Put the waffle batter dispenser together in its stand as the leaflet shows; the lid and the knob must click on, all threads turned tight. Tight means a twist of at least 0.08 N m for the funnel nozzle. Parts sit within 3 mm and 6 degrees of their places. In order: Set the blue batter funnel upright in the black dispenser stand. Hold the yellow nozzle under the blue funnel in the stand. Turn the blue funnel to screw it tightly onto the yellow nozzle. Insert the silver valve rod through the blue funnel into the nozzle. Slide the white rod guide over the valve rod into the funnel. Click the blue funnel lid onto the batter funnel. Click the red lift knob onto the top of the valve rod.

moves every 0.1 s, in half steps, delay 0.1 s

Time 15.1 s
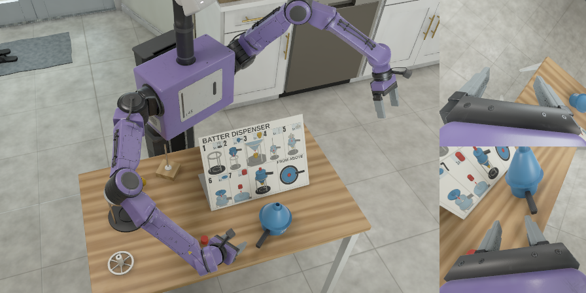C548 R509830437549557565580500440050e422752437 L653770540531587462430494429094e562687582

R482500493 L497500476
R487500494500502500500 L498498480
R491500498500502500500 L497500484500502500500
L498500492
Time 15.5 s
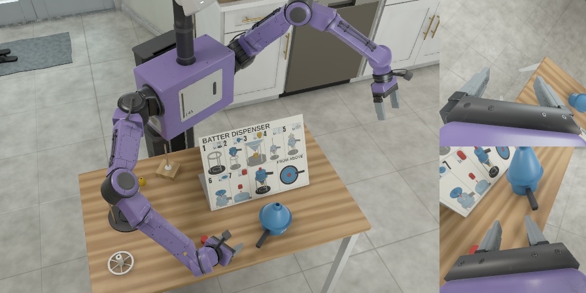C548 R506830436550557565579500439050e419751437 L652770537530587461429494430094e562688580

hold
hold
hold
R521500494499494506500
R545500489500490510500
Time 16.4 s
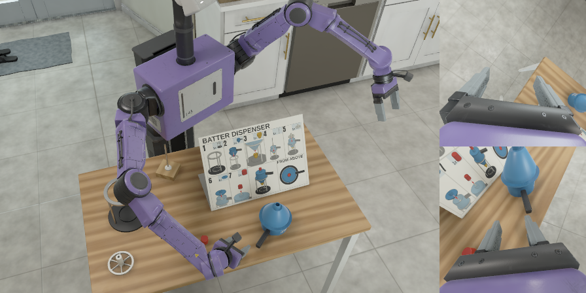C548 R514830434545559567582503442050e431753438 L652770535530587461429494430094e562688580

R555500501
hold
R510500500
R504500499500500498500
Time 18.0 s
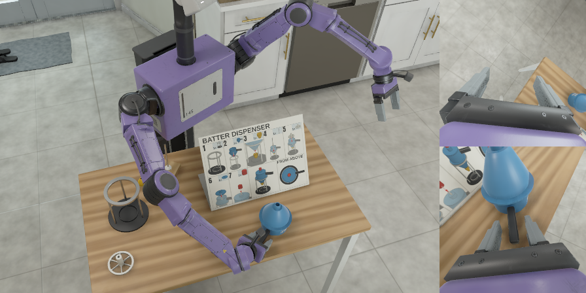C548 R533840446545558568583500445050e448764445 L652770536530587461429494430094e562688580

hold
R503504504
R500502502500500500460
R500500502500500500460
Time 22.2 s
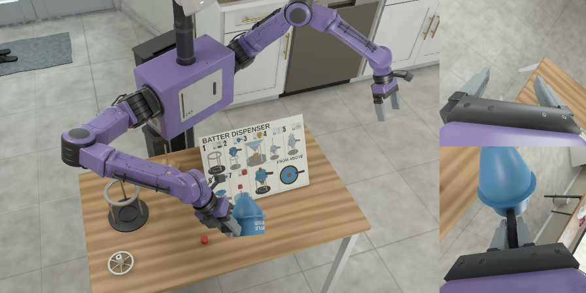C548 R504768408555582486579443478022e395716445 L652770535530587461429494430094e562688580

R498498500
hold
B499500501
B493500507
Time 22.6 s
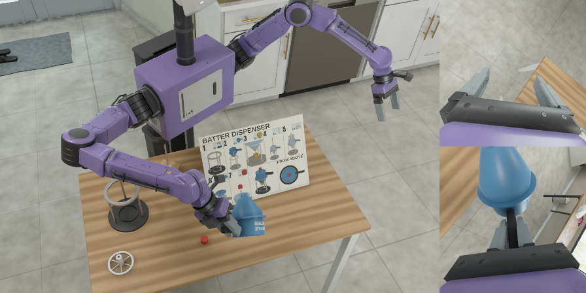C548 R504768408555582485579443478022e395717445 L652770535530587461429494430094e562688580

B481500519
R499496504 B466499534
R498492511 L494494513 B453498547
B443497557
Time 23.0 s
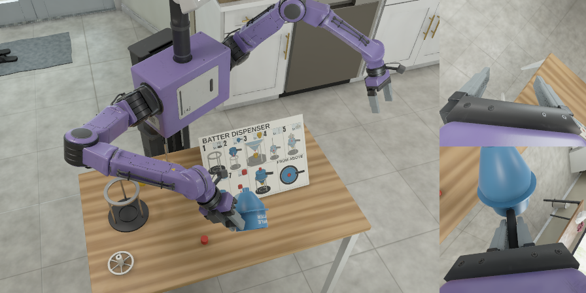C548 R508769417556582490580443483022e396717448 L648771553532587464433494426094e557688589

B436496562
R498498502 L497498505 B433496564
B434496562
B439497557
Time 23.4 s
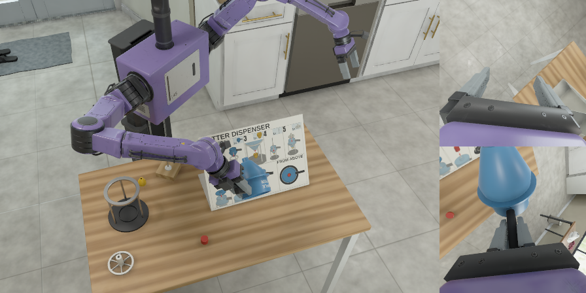C548 R514768447557582499582443497022e399716456 L627771606538587469447493416094e533688623

B447498551
R500500498502498500500 L501500496 B458498540
L505502493 B472499528
B486500512
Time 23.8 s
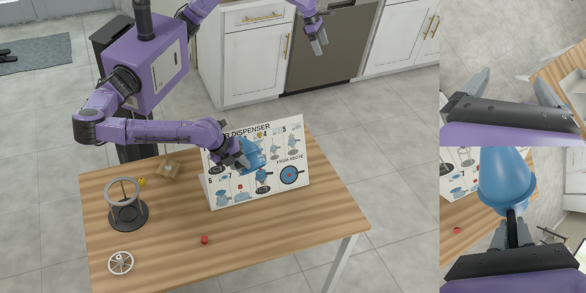C548 R514767471557582507581443509022e400716464 L605770644543587474459493409094e508688649

R504504491502500500500 L508504488 B493500495
B490500481
B480500466
R488494500 L494494499 B470501451
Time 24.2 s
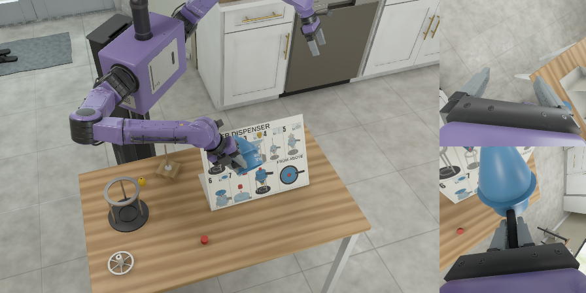C548 R509769469556582506582443507022e395717467 L604771640541587474457493410094e503688652

L488490502 B462502438
R486492503 B457503429
R494498499502502500500 L497498496 B453503424
B451503421
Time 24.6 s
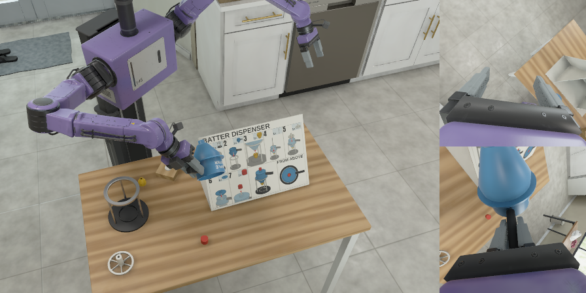C548 R471768463557582496581442493022e362717478 L594770614537587467442494419094e499688643

R500498502 B451503420
B452503422
B456503428
R500498502500500500500 B462502438
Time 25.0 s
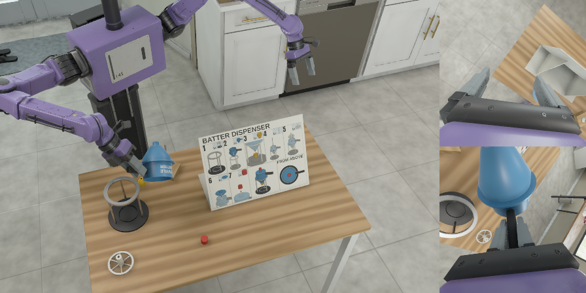C548 R424768463555582484578443474022e321717502 L577770585529587460426494433094e491688633

R504500499 B469502450
R508502498 B477501465
R508500500 L506504501 B487501479
R508500500 L505502503
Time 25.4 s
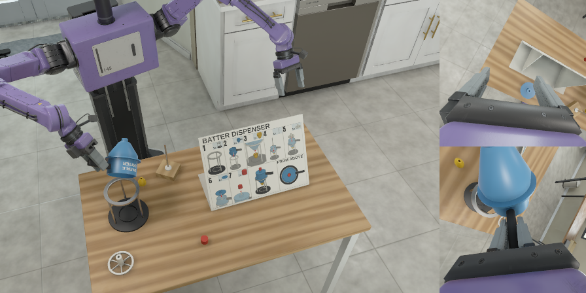C548 R396768469552582476574443465022e297717523 L564770569523587457418494443094e484688628

L507502503
hold
hold
hold
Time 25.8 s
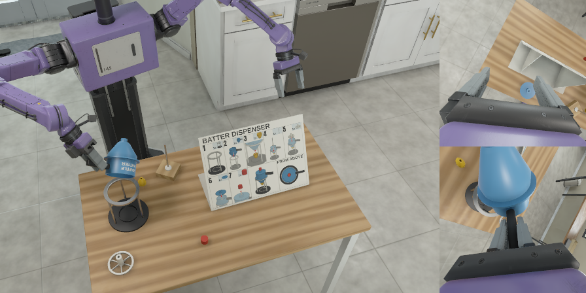C548 R396768469552582476574443464022e295717525 L564771568523587457418494444094e483688628

hold
L498500500
hold
hold
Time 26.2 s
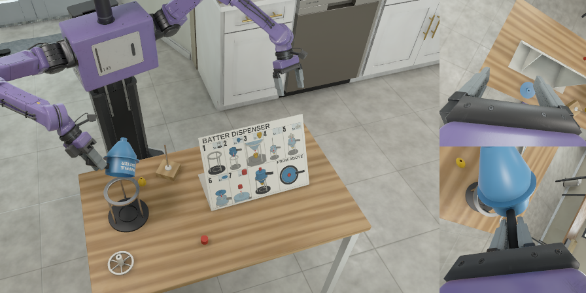C548 R396768469552582476574443464022e295717525 L564770569523587456418494444094e483688628

hold
hold
R500496498492500500500 B500500500
R501496494483498497500
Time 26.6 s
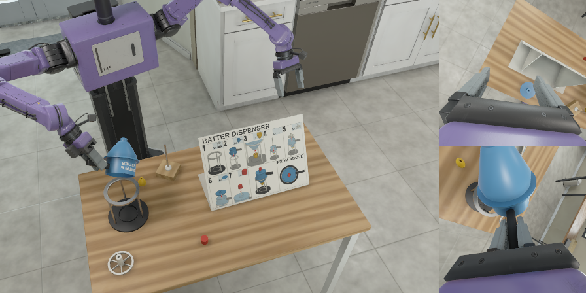C548 R396768469552582476574443464022e295717525 L564770569523587456418494444094e483688628

R504494487471496498500
R503492485462496495500
R503490483454494495500
R501490485450494495500
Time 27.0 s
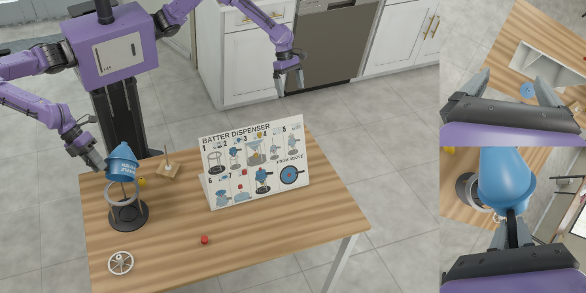C548 R397767467553577465574437475022e294717525 L564770569523587456418494444094e483688628

R502490487448494496500
R500488490448494494500
R501490494448494494500
R497490496448494494500
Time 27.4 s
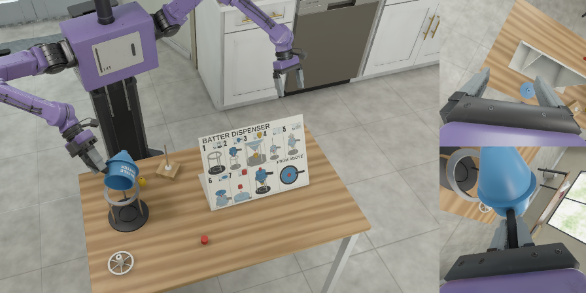C548 R397766464556563446573432495022e290719527 L564770569523587456418494444094e483688628

R496490499448494494500
R494490501448494494500
R494492503448494494500
R493492505448494494500
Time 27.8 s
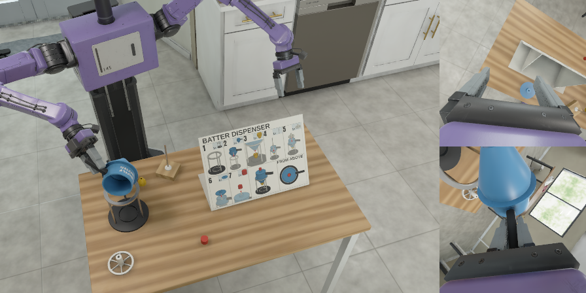C548 R396765464559545433571432517022e286724529 L564770569523587456418494444094e483688628

R492492510448494494500
R490492512446494494500
R491494516446494494500
R489496518446494494500
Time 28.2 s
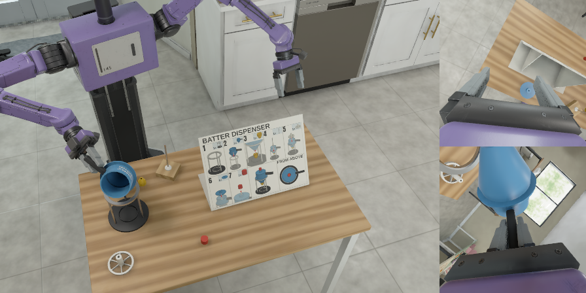C548 R395764465562523425569438537022e283731530 L564770569523587456418494444094e483688628

R490498522446494494500
R489500525446496494500
R489502529446496494500
R490504531446496492500
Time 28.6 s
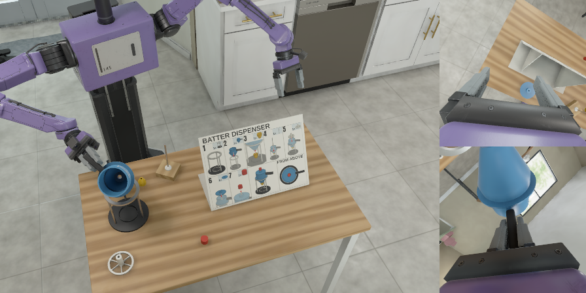C548 R393764468564499423566449555022e281736531 L564770569523587456418494444094e483688628

R490506534446494492500
R493510536446494494500
R492514540446496494500
R494516544446496494500
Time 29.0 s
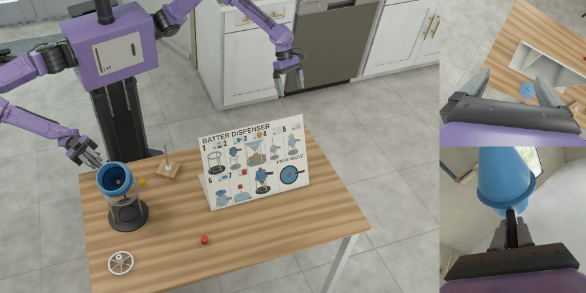C548 R391765473565475428564466569022e283739529 L564770569523587456418494444094e483688628

R495520548446496492500
R497524549448496494500
R497534549448496494500
R499546547452498495500
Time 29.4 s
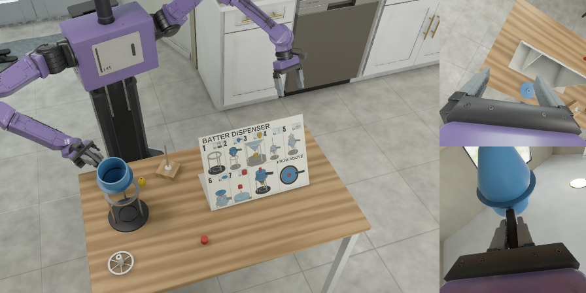C548 R390769480565454439562485577022e289741524 L564770569523587456418494444094e483688628

R501566536464498495500
R503582524479498496500
R502586512
R501576506496500499500
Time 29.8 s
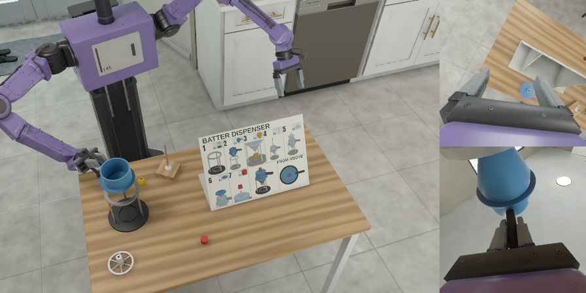C548 R390779485565442450561499580022e298747519 L564770569523587456418494444094e483688628

R501552504
hold
hold
hold
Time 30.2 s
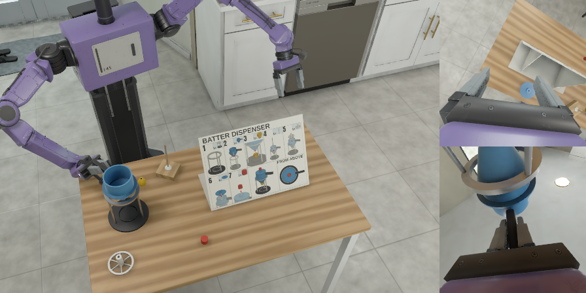C548 R391787486564442450561499579022e304753517 L564770569523587456418494444094e483688628

hold
R498510500498500498500
R498520500497498496500
R498528500
R498530498
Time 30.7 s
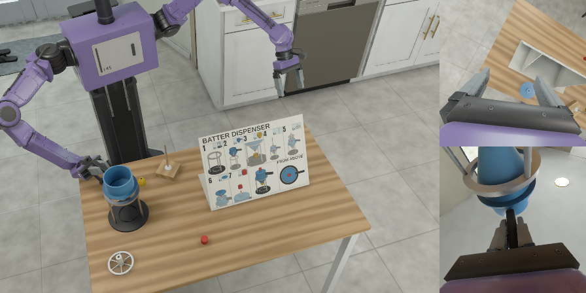C548 R391789486564441451560500580022e305754517 L564770569523587456418494444094e483688628

R500528500
R500526500
hold
hold
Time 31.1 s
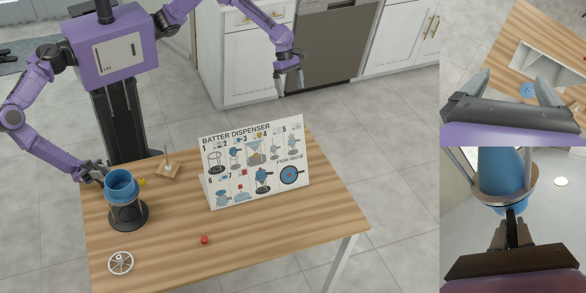C548 R390793486564441452560499580022e307757516 L564770569523587456418494444094e483688628

R500502500
hold
hold
R500502500498500502528
hold
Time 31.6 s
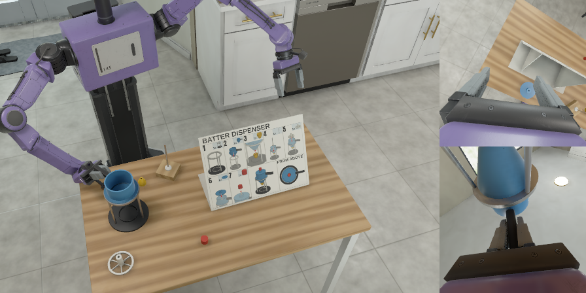C548 R390794486564440451560499580022e308758516 L564770569523587456418494444094e483688628

hold
hold
hold
hold
R481496516
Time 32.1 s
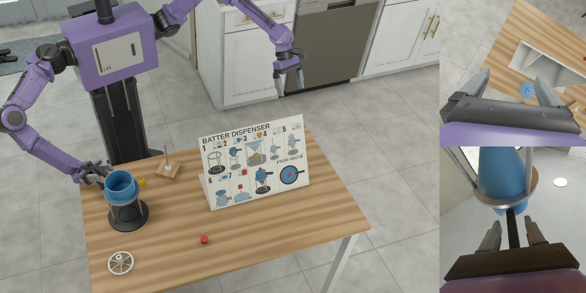C548 R390795486565441452560500580050e308758516 L564770569523587456418494444094e483688628

R457492533
R425490553502500500500
R406490563506498501510
R406506553519494504500
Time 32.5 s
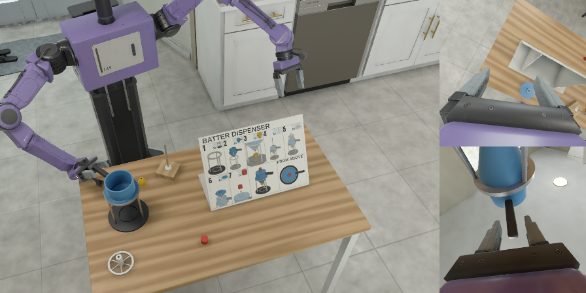C548 R384794491565441451560500580050e303757518 L564771569523587456418494444094e483688628

R419522536530488508500e421472542
R446540517541486512500e436472537
R471548508546486515500
R495552505547490521500
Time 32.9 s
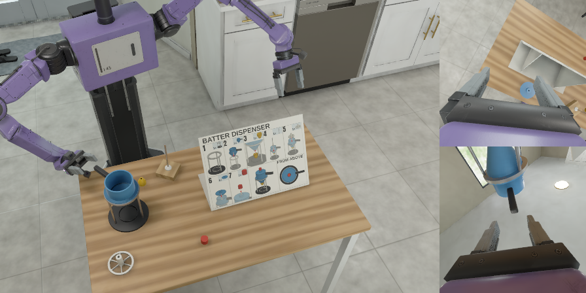C548 R372797496570453446556490582060e290752524 L564770569523587456418494444094e483688628

R512552508545494524500
R529552511544498528500
R540552515545500530500
R552550518543504532500
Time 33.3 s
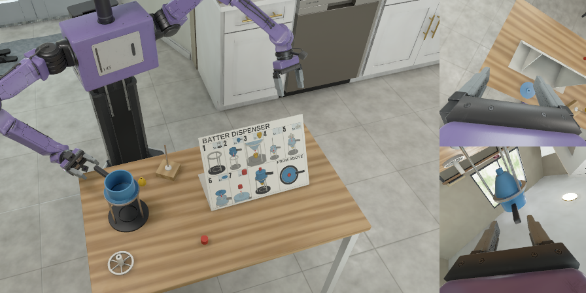C548 R374805497576476440556477580060e286749527 L564770569523587456418494444094e483688628

R561548521543506534500
R568546525541510535500
R570542527539514535500
R573540529539516535500
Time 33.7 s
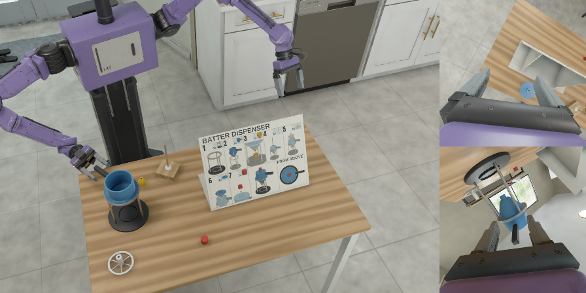C548 R383813500575503434563469571060e288747525 L564770569523587456418494444094e483688628

R573538531537518535500
R571536531537522534500
R569534531535524534500
R565532532535526534500
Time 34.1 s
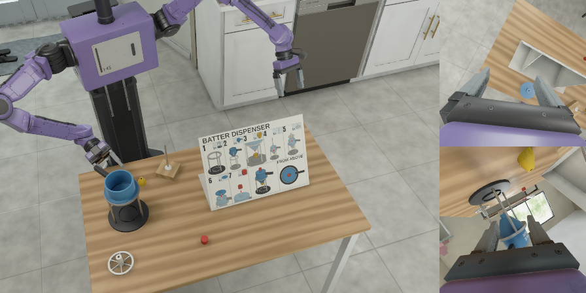C548 R394818504566529430575469558060e300746518 L564770569523587456418494444094e483688628

R561530533535528534500
R557526532535530532500
R551524533533532532500e611500482
R547522532532534530500
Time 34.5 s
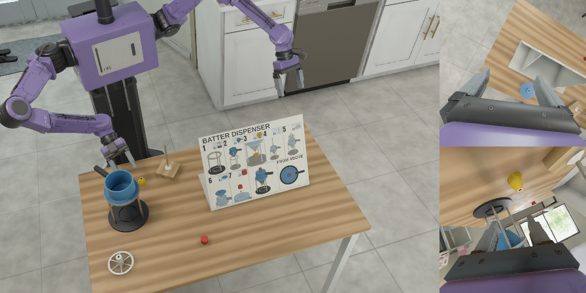C548 R404823509548552429588474540060e318745512 L564770569523587456418494444094e483688628

R541518533532534528500
R537516532532536526500
R531514533532536526500
R527512531531538524500
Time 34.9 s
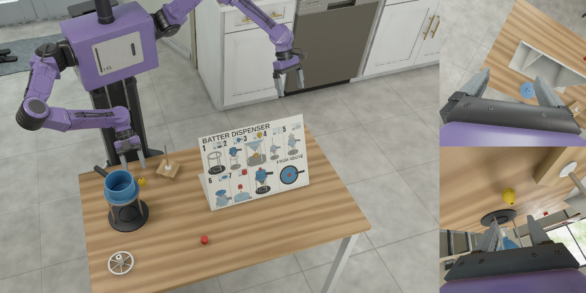C548 R411826514526569433597483519060e334746510 L564770569523587456418494444094e483688628

R521510533531538522500
R516506529529536521500
R509504527526534517500
R506502521521528514500
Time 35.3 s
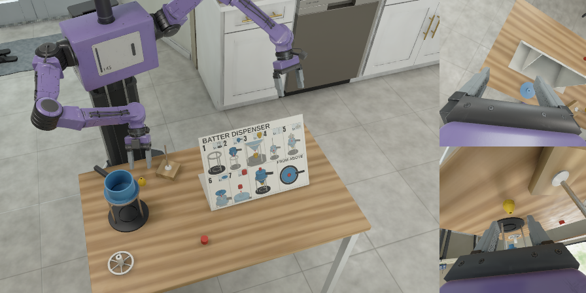C548 R414827518504581442600493497060e345747512 L564770569523587456418494444094e483688628

R503502516516522509500
R502502510509512506500
R501500506505506503500
hold
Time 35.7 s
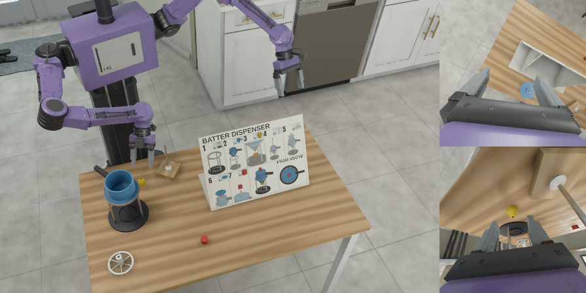C548 R415828521493586449599499486060e350748513 L564770569523587456418494444094e483688628

hold
hold
R497526482e490522500
R493550467
R491570455
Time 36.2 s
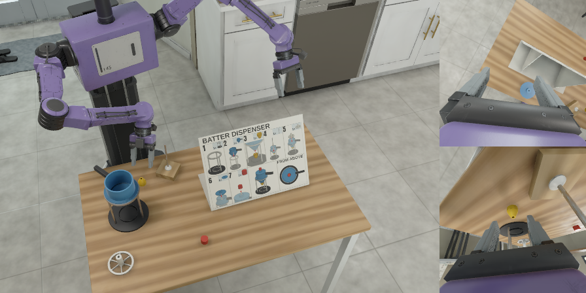C548 R415828521493586449599500485060e350749513 L564770569523587456418494444094e483688628

R491572455
R493564463
R496552470
R498532480
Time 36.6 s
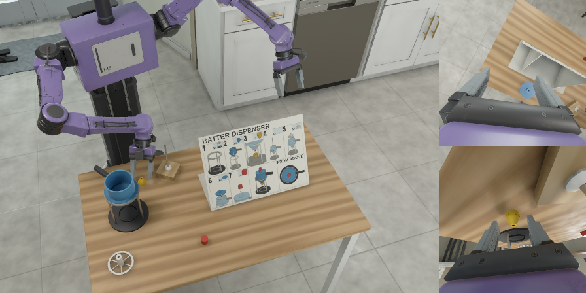C548 R414839514492586449599500485060e348755513 L564770569523587456418494444094e483688628

R498516490
R499506496
R498502500500498500460
R500500500500498500460
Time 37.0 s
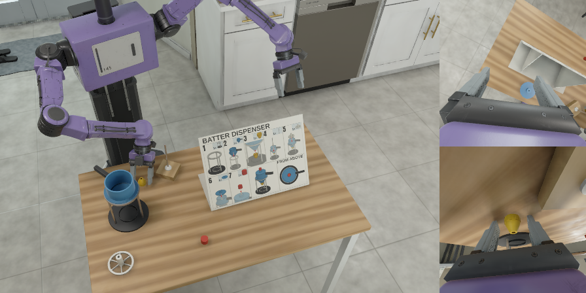C548 R413843511492586449599500485060e347757514 L564770569523587456418494444094e483688628

R500500500500500500460
R500500500500500500490
R500496500500500500490
R500476500500500500490
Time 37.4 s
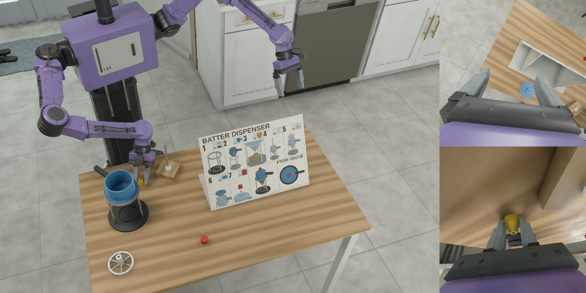C548 R413843511493586449599500485031e347757514 L564770569523587456418494444094e483688628

R500454500
R500456500e491478494
R498470500
hold
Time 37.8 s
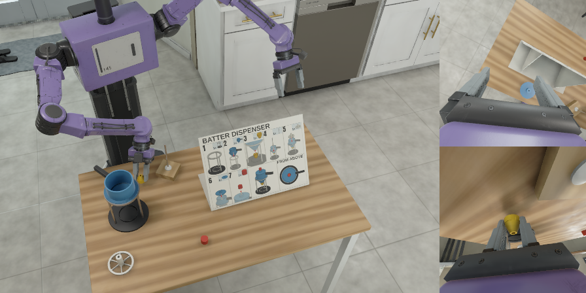C548 R413837511493586449599500486031e346754513 L564770569523587456418494444094e483688628

hold
hold
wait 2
R501502504505504495500
R502502508510508490500
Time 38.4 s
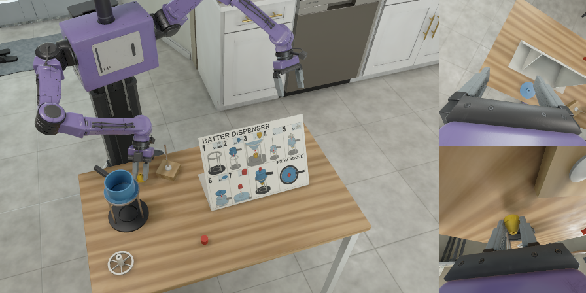C548 R413837511493586449599500485031e346754513 L564770569523587456418494444094e483688628

R500506512519514484500
R501506516526516479500
R500508520534520475500
R500508522537522472500
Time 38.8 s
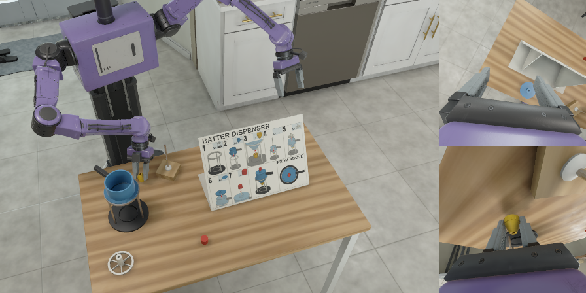C548 R413838513497591458597494478031e342756512 L564770569523587456418494444094e483688628

R501508524539524470500
R503508524539524470500
R503506524537524468500
R503506524537524470500e434538515
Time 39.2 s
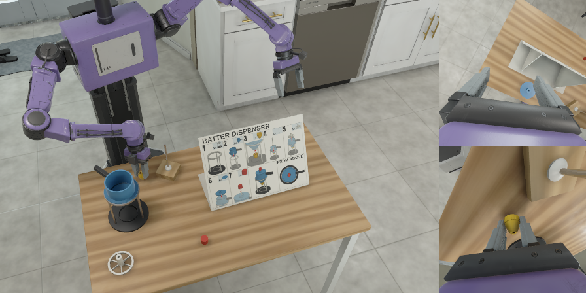C548 R414839517508597478592485464031e332761513 L564770569523587456418494444094e483688628

R503504524537524470500
R503504524539524470500
R502504522539524468500
R504504522539524468500
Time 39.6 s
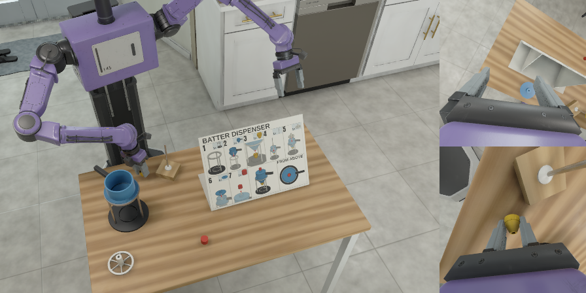C548 R414840521522598495583479449031e322766515 L564770569523587456418494444094e483688628

R504502522537524470500
R504502522537524470500
R504500522537524470500
R504500522539524470500
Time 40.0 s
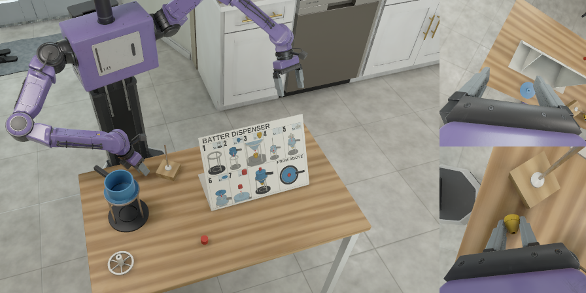C548 R415840524537592510572478434031e314770519 L564770569523587456418494444094e483688628

R504500522539524468500
R504500520539524468500
R503500518537524468500e456524533
R503498518537524470500e460526534
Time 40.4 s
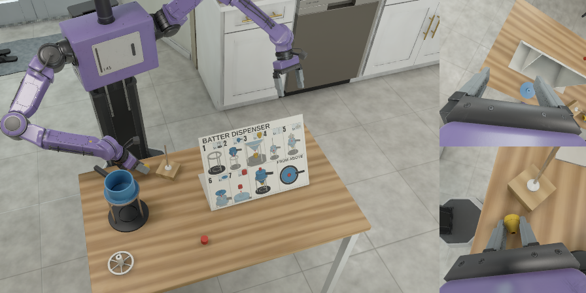C548 R416840528554581523560482422031e306773523 L564770569523587456418494444094e483688628

R503498518537524470500
R503496518537524470500
R503496518535522471500
R503498514533520473500
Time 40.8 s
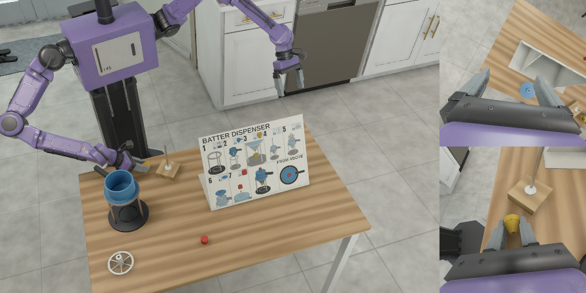C548 R416840531569566529547490412031e300777528 L564770569523587456418494444094e483688628

R502502512526516479500
R502506508521512484500
R501514506512508489500
R501518504
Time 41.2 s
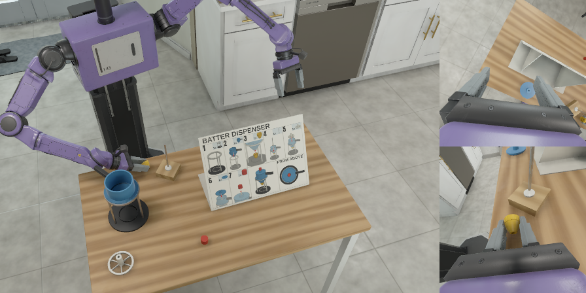C548 R417840532579553532538498408031e297780533 L564770569523587456418494444094e483688628

R498516502
hold
hold
R500502500
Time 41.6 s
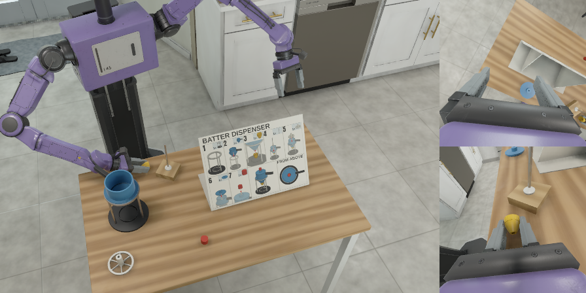C548 R417842533580551531537499407031e297782534 L564770569523587456418494444094e483688628

hold
hold
R500500500500500500515
hold
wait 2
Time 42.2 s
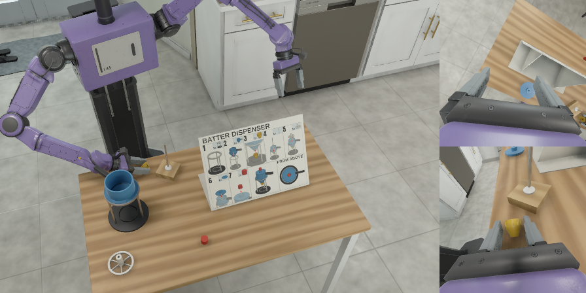C548 R417842533580551531537499407046e297782534 L564770569523587456418494444094e483688628

hold
hold
hold
hold
